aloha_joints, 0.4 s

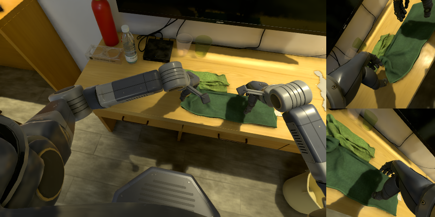R joints 65 45 -83 105 28 -73 31, 506 -238 553, 0 0 -100, 100 -1 0, 73, tips 15 3 124, 21 91 126, 4 91 125, -13 91 122, -27 89 109. L joints 23 53 -82 96 27 -73 39, 495 -7 555, 4 6 -100, -89 47 0, 44, tips 15 -18 124, 21 -77 125, 4 -77 125, -12 -76 121, -27 -79 110. Torso joints 259. Camera 98 13 1104, 49 10 -87, 20 -98 0
[0.408, 0.930, -1.429, 1.677, 0.478, -1.277, 0.686, 0.46, 0.015, -0.018, 0.124, 0.021, -0.077, 0.125, 0.004, -0.077, 0.125, -0.012, -0.076, 0.121, -0.027, -0.079, 0.110, 1.136, 0.793, -1.442, 1.829, 0.494, -1.278, 0.543, 0.76, 0.015, 0.003, 0.124, 0.021, 0.091, 0.126, 0.004, 0.091, 0.125, -0.013, 0.091, 0.122, -0.027, 0.089, 0.109, 0.259]

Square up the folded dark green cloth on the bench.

[0.413, 0.876, -1.488, 1.616, 0.416, -1.190, 0.702, 0.44, 0.015, -0.019, 0.124, 0.022, -0.076, 0.125, 0.004, -0.075, 0.125, -0.012, -0.075, 0.121, -0.027, -0.078, 0.110, 1.177, 0.724, -1.507, 1.773, 0.430, -1.187, 0.518, 0.76, 0.015, 0.003, 0.125, 0.021, 0.091, 0.126, 0.004, 0.091, 0.125, -0.013, 0.092, 0.122, -0.028, 0.093, 0.108, 0.260]
